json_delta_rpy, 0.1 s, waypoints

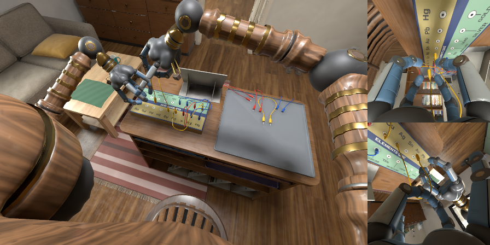R 577 327 291, 0 57 -82, -1 82 57, 0, tips 0 -7 166, 128 0 171, 0 8 164, -128 0 171. L 543 376 160, 0 -65 -76, 70 54 -46, 50, tips 0 35 179, 35 0 179, 0 -35 179, -34 0 179. Base. Camera 104 26 723, 53 17 -83, 31 -95 0

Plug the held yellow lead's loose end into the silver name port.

{"right": {"position": {"x": -0.8, "y": 0.0, "z": 0.2}, "rotation": {"roll": 0.0, "pitch": 0.2, "yaw": -0.2}, "thumb": {"thumb_x": 0.0, "thumb_y": 6.9, "thumb_z": -5.9}, "index": {"index_x": -0.8, "index_y": 0.0, "index_z": 0.7}, "middle": {"middle_x": 0.0, "middle_y": -5.2, "middle_z": -4.0}, "ring": {"ring_x": 0.1, "ring_y": 0.0, "ring_z": 0.1}}, "left": {"position": {"x": 0.9, "y": -9.2, "z": -0.1}, "rotation": {"roll": 0.3, "pitch": 0.1, "yaw": 0.0}, "grip": 0.23, "thumb": {"thumb_x": 0.0, "thumb_y": -5.0, "thumb_z": 0.0}, "index": {"index_x": -5.0, "index_y": 0.0, "index_z": 0.0}, "middle": {"middle_x": 0.0, "middle_y": 4.0, "middle_z": 0.0}, "ring": {"ring_x": 5.0, "ring_y": 0.0, "ring_z": 0.0}}, "base": {"forward": 0.4, "left": 0.3, "turn_left": 0.0}}
